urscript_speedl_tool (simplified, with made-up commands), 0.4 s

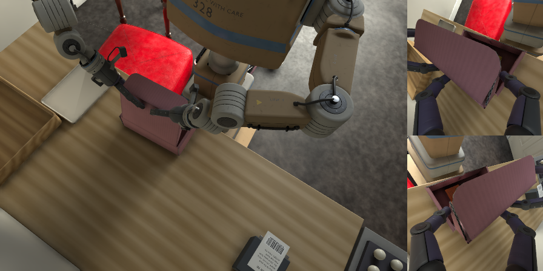R -161 767 446, 57 81 -15, 43 -45 -78, 92, tips 0 -54 146, 0 54 146. L -48 767 383, -42 81 40, 90 44 5, 92, tips 0 55 146, 0 -54 147. Base. Camera 945, 6 92 39, 100 -6 0

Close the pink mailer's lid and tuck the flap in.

right: speedl(in_tool([0.026, -0.049, 0.044, -0.15, -0.02, -0.37]), a=5)
right: rq_move(72)
right: set_thumb([0.000, 0.000, 0.000])
right: set_index([0.000, -0.004, 0.000])
left: speedl(in_tool([0.028, 0.050, 0.043, 0.16, -0.02, 0.36]), a=5)
left: rq_move(72)
left: set_thumb([0.000, -0.003, 0.001])
left: set_index([0.000, 0.000, 0.000])
set_base([0.000, 0.000, 0.000])
